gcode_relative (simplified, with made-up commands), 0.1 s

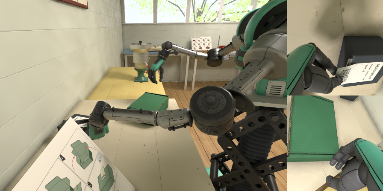R 514 -141 149, -9 -12 -99, 53 84 -14, 21, tips 15 29 124, 21 65 126, 4 64 125, -12 65 122, -28 67 109. L 649 339 79, 78 -60 -17, 14 -10 99, 0, tips 15 -38 124, 17 -49 125, 6 -43 66, -9 -40 59, -21 -39 53. Base. Camera 184 785 470, 39 -83 -40, -91 -42 -1

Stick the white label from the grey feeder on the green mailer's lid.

T2 G91 G1 X-1.2 Y-0.5 Z5.7
T2 M100 (index) 0.1 -1.2 0.2
